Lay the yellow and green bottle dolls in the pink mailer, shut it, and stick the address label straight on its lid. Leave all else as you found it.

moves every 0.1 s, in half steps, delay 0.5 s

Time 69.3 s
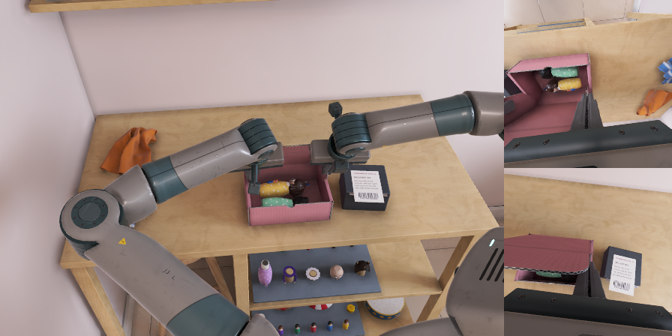C545 R546708453496585553600502503002e632635417 L497707449495585553401502488002e431651368

hold
hold
R501498498502500501530 L501498498500500500530
hold
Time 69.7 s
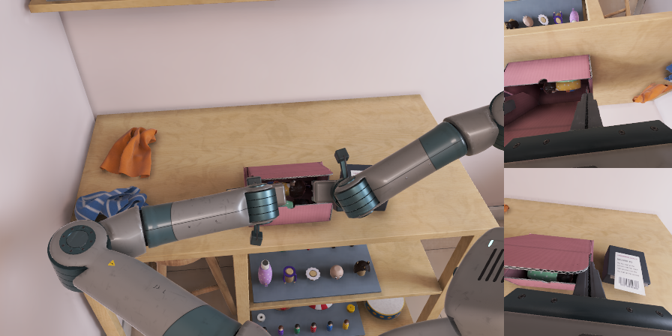C545 R546715449494566575600504505002e627638418 L498715445495566575401504489002e424663361

hold
hold
hold
hold
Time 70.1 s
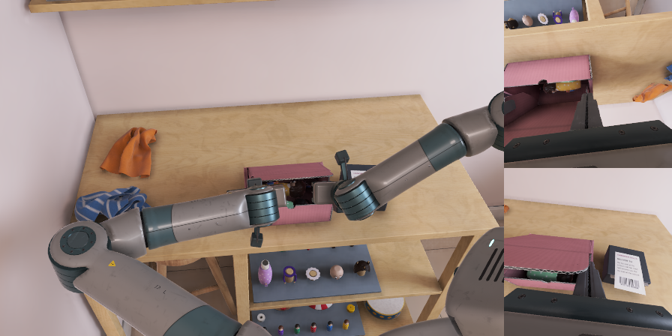C545 R546715449494566575600504505002e626638418 L498715445495566575401504490002e424664361

hold
hold
R503496499
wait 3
R512490479498488499526 L493490473499508502490
R522482462499474497500 L479486448496520502500
R535472451501458494500 L453484442494536506500
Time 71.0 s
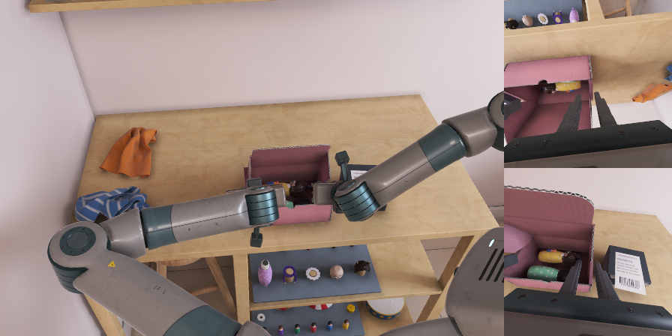C545 R546716449494565575600504505032e626638418 L498715445495566575401504489032e424664361

R543468451504448493500e609468488 L435486457491548507500e439500351
R544468461505442491500e623470484 L427494494492554509500e454498364
R544472472507442492500e630478479 L430498529493558508500
R539472481507444492500e628488475 L439502552496558507500
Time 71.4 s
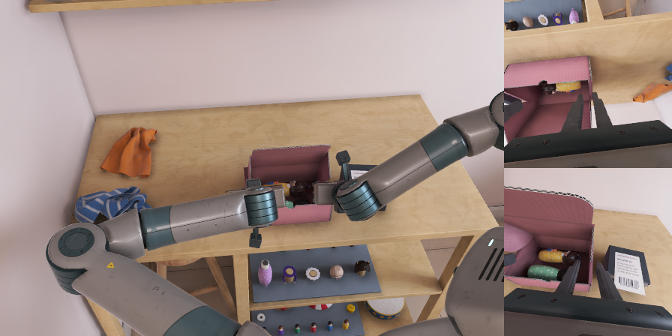C545 R547715448492566575600504507055e627638418 L497715443496566575400504491022e424664360

R534474490509448493500e620496473 L453502565499558506500
R529470494510452494500e613496469 L463502571503558506500
R525470496511454497500e605496467 L473500574504558505500
R522468499513454498500e600498464 L481502577507558504500e517510561
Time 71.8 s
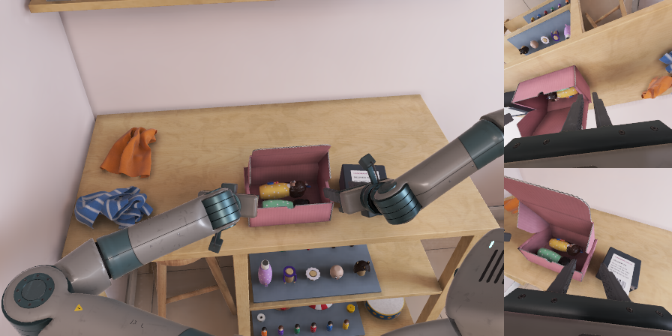C545 R553710440473565571593499536058e643633416 L487713438512570571402499517022e414664339

R518466501514454499500e594498462 L487504581510558503500e523530579
R517464503516454500500 L495508583510560503500e530552592
R516460505519452499500 L502510587513562501500e543566609
R513458505521450500500 L514514591516564500500e558570627
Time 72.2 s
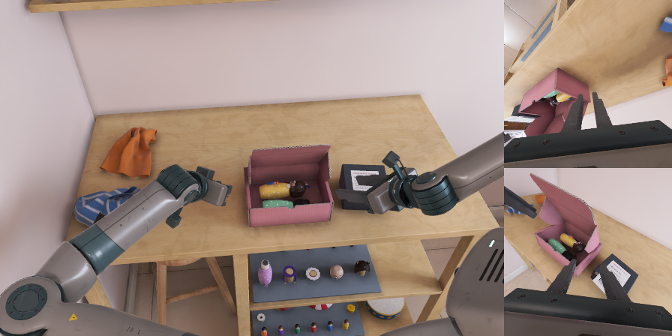C545 R558706439456563564579493561058e663631411 L479715449532571562413497549022e412664334

R510456506524448502500e572510461 L523518592518566497500e575568637
R505452507527446505500e560514468 L541520589522564494500
R501450510529446506500e549512475 L557524584523560493500
R493448512533444508500e524490479 L581528575523554493500
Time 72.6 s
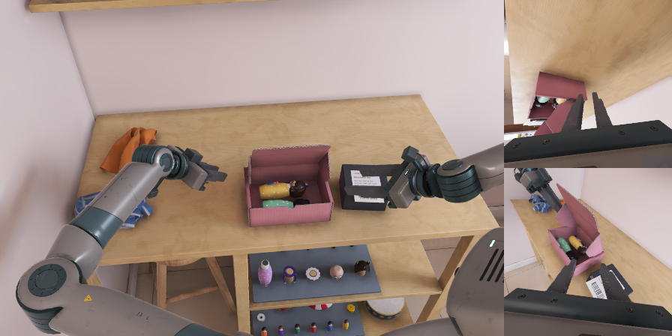C545 R561701439443559557563487577058e679630405 L476715460548570553430494571022e416667344

R481442512537442512500 L603532562520546493500
R471438513540442514500 L620532545516536496500
R461438512538446515500 L627530525511524497500
R453440512532456512500 L620524508e542526531
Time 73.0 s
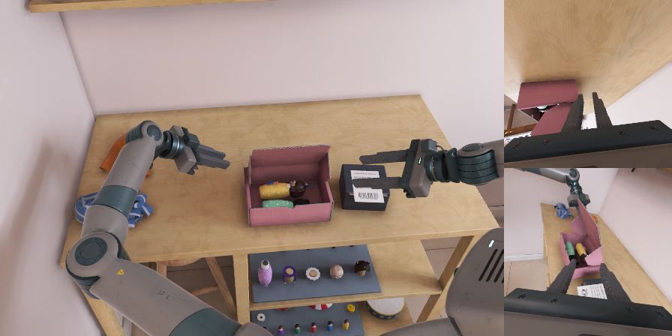C545 R562693441426551543535475590058e691631398 L480719477568564535465486593022e427678366

R445444512524468510500 L608516494e516518509
R451454508517480507500 L583512488e505510503
R467472504 L550504490
R486486501 L523500493501500498500
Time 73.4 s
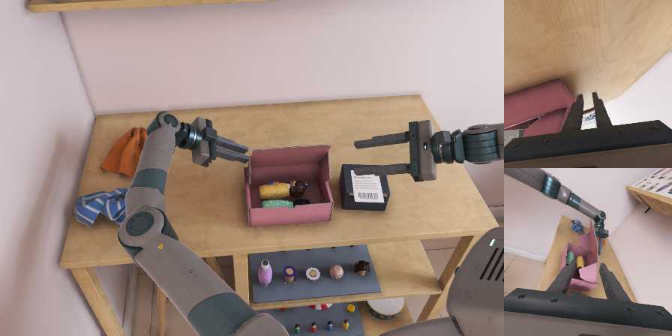C545 R559685443412539526508457590058e693628395 L497724487579558522489478597022e445685385

hold
hold
hold
hold
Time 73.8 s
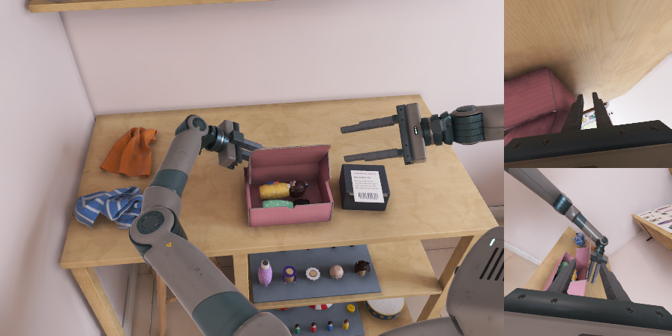C545 R552677445407532515494446584058e685623398 L513728487579557520493476597022e449688388

hold
L501498498
L500498500
hold
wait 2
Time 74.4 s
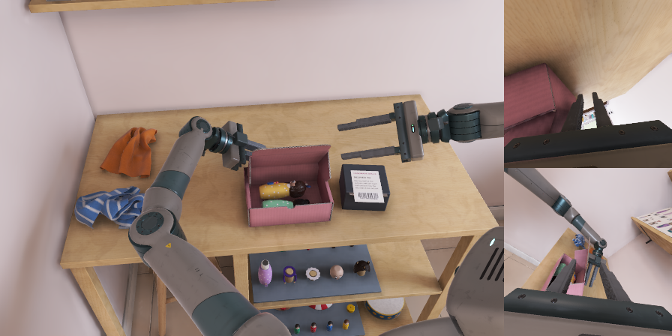C545 R550675446406531514494444583058e683624398 L516728487580557521492476597022e449688388

R478506501 L500496493
R458512505 L502496489499500502500
R439518509 L500498488
R435520508 L501498491
R436520507 L501498491
R441518505 L503498490
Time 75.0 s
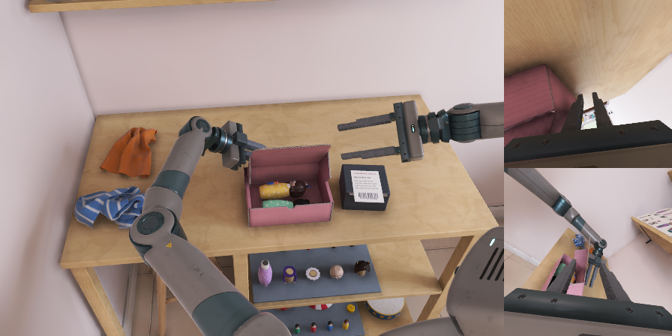C545 R550675446406531514494444583058e683624398 L515728487580557520492476597022e449689388

R459512504 L503498490
hold
hold
R501498498
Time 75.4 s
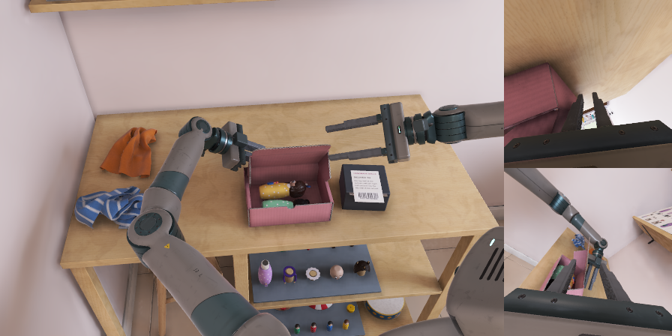C545 R542678447406531514494444583058e677626403 L515728486579557520493476597022e448688387

hold
hold
R501498498502500501460
R501498498502500501460
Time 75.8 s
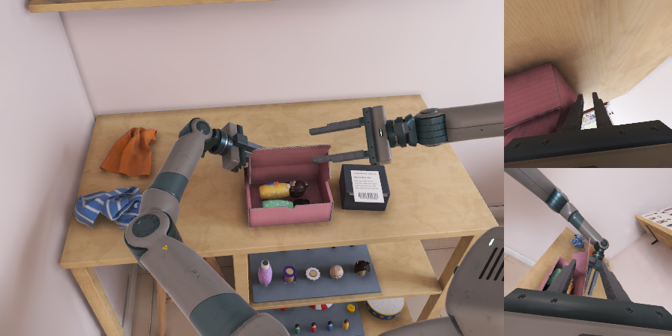C545 R534681449406531514494444583058e671630408 L515728485579557520493476597022e447688387

R502498497500500500462
hold
hold
hold
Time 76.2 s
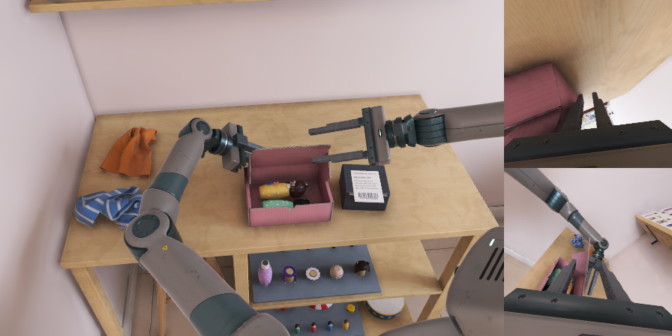C545 R533681449406531514494444583053e671630408 L515728484579557520493476597022e447689386

R502504492515500502500
R502512485542500504500
R502522476566500506500
R505528475581498508500
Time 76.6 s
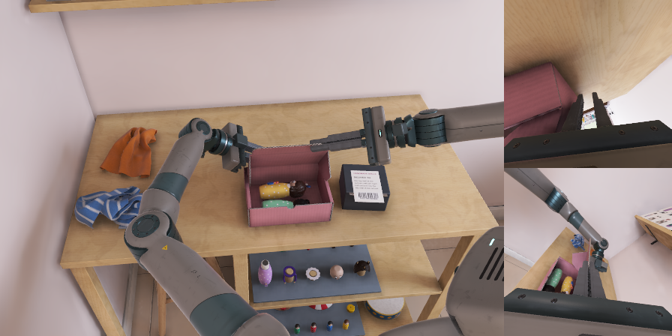C545 R533681449406531514494444583003e671631408 L515728484579557520493476597022e447689386

R507528481586500508500
R505526484584500510500
R504526486583502509500
R503526488580500510500
R502530492580500510500
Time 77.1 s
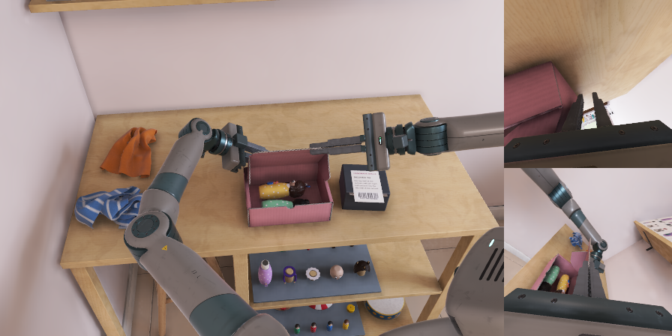C545 R533682446406527519494431572003e676643411 L515728484579557520493476597022e447689386

R504532498581500508500
R503534502587502509500
R501536505592502510500
R501538510593502511500
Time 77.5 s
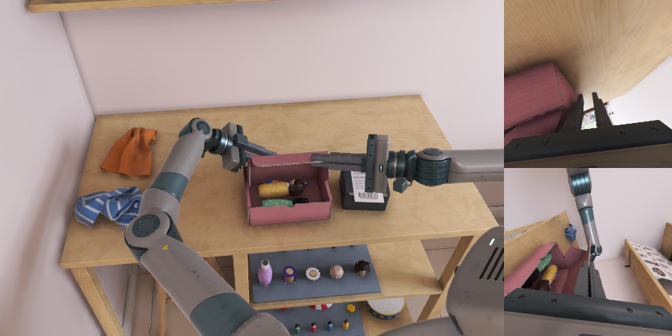C545 R534687443405513528497406533003e682675413 L515728485579557520493476597022e447688387

R501534510583502509500
R500522507557504506500
R501510503529504503500
hold
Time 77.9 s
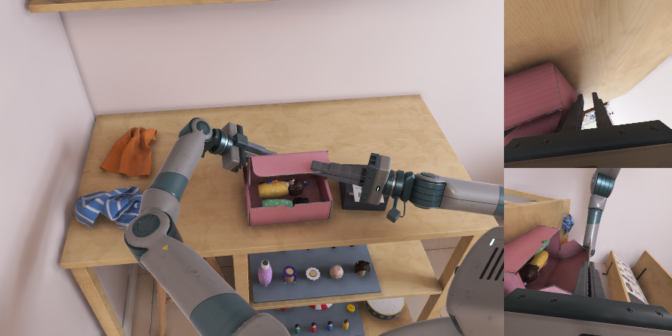C545 R534692443404498529500400495003e681707407 L515728485579557520493476597022e447688387

hold
L501498498
R503500499499498502540
R503490495474496501540
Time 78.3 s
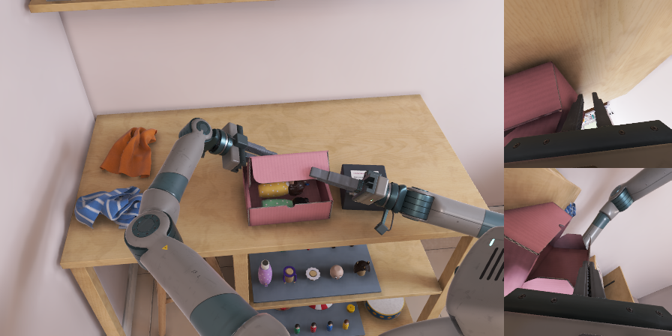C545 R534698444405479523505417445003e677725400 L515728485579557520493476597022e447688387

R503478488439494497540e510466515
R501466475410492491526e510454522
R498460464395490485500e502440532
R492458454392492479500e489430542
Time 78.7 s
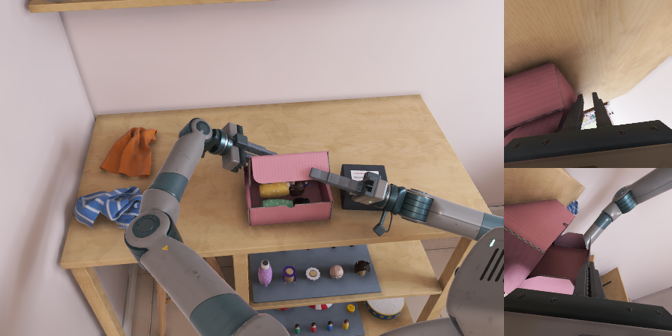C545 R534699444405479524503419442003e677726399 L515728484579557520493476597022e447689387

R487456455392496474500e474414552
R477456464395504469500e449402563
R470460476398512464500e427384569
R458464489402522457500e399370573
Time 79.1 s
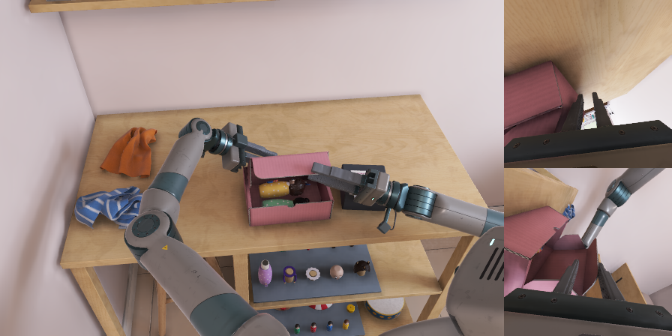C545 R534696444405486527504406465058e678723401 L515728485580557520493476597022e447688387

R451466501407530453500e379358568
R443470515408536451500e362348558
R436474525411540450500e350352542
R435484536415538450500e343372526
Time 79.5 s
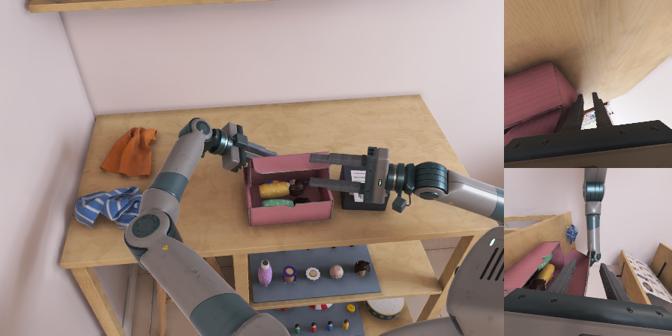C545 R532689438404514525492404526058e674711408 L515728484579557520493476597022e447688386

R436496539422532455500
R442512540431526460500
R450528538439520466500
R461540531454514475500
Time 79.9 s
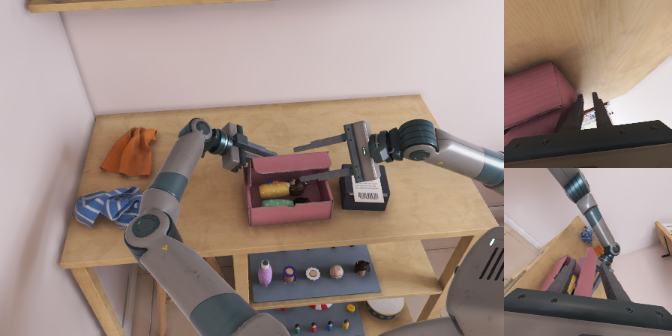C545 R524684438415549520480436574058e657689420 L515728484579557520493476597022e447688386

R475550518479508485500
R489552507501504494500
R498554499521502500500
R501554498533502503500
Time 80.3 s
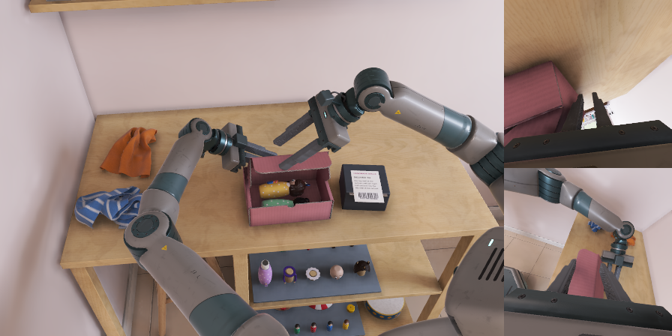C545 R513683444434575504486483597058e632670423 L515728484580557520493476597022e447688386

R501558498539502504500
R502556501544500505500
R502556501545500506500
R502548501539500504500
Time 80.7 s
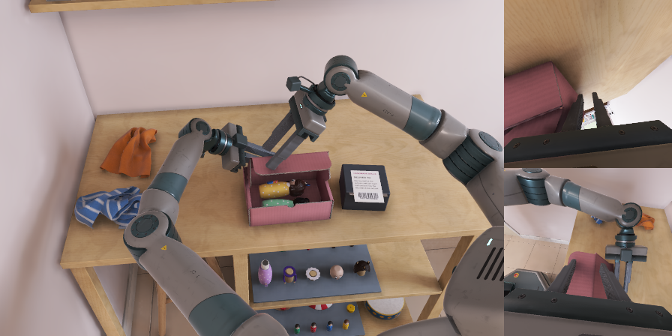C545 R508690448443582492491503600059e618668422 L515728484580557520493476597022e447688386

R502530501527500502500
hold
hold
hold
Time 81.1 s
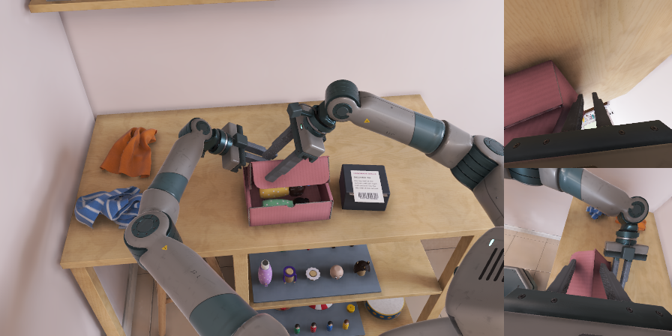C545 R507699448442581509492483598059e625673423 L515728484580557520493476597022e447688386

hold
R502512497511498502500
R503526490520498502500
R504536486529498503500
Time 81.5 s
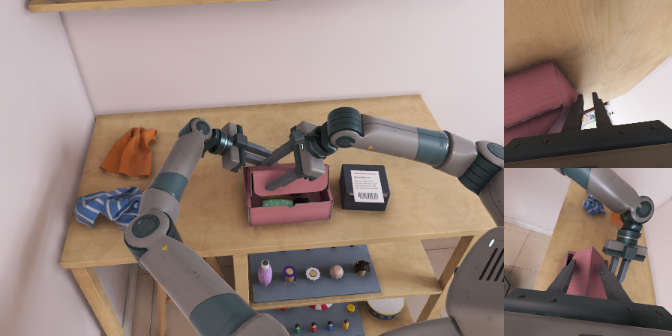C545 R507705448440577522492467594059e629677423 L515728484580557520493476597022e447688387

R505538484526500503500
R504534486506500501497
R504528486480500498500
R503522488462500494508
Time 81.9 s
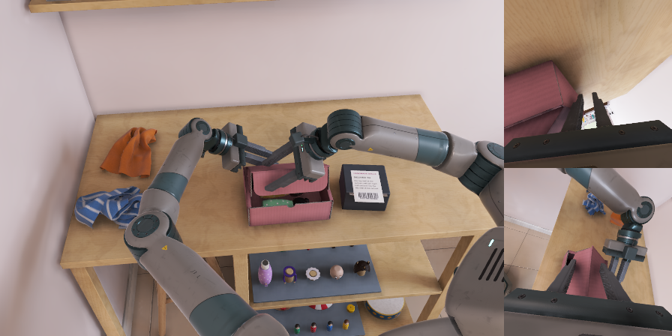C545 R507706448440576524492464593059e629677423 L515728484580557520493476597022e447688387

R504516489453500493500
R503514490448500493500
R503516488446500494500
R502514489447500495500
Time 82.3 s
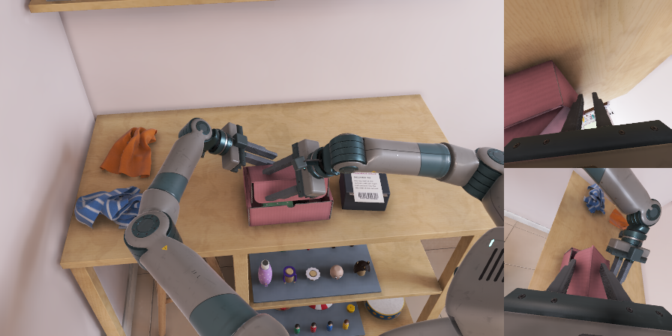C545 R507712445439572532492454588058e631681423 L515728484580557520493476597022e447688387

R502514489447500495500
R501516491447500495500
R501516494452500495500
R501514494465500496500
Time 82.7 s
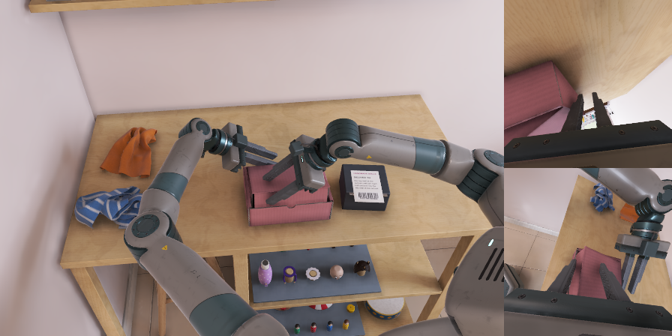C545 R508715444441579516491474596058e629682423 L515728484580557520493476597022e447689387

hold
hold
hold
hold
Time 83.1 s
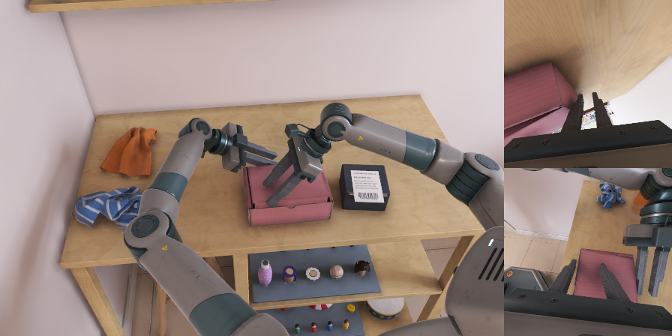C545 R508718443443582489491507599057e624684422 L515728484579557520493476597022e447688386

R525478494511504497500 L496478507501500503500
R549460492526508492500 L490458517500500504500
R582456487546516485500 L483442520497500510500
R604466484562522478500 L483436518494500515500
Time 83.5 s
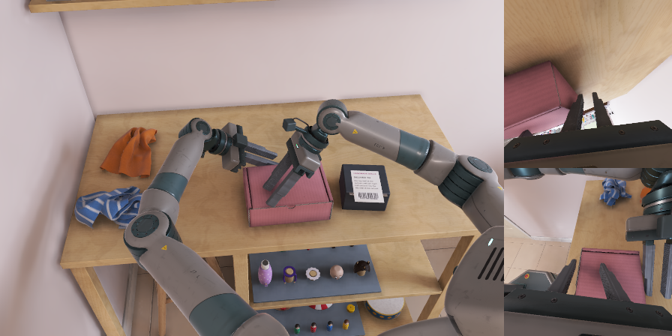C545 R508719443444581480491519598058e620686422 L515728484580557520493476597022e447688386

R624488482574526472500e589430506 L478436510490498522500e532430533
R638504481585530466500 L472432504486496529500e533416531
R651516480590532460500 L468430495482494538500e535404527
R661522478595534456500 L465432484480494546500e539400525
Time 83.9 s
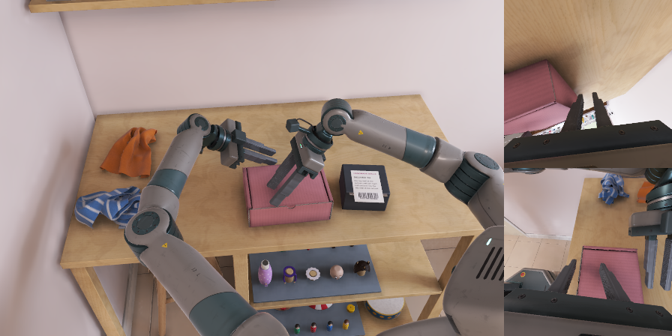C545 R512716442446583488494511599057e624684422 L514724486579558520493476597022e448687387

R666524481595536453500 L463438472477492551500e539400521
R664524485590538453500 L462448462477492556500e539404516
R651522491578534458500e418460494 L462456457476490558500
R634518497563530463500e410422487 L466462455476490558500
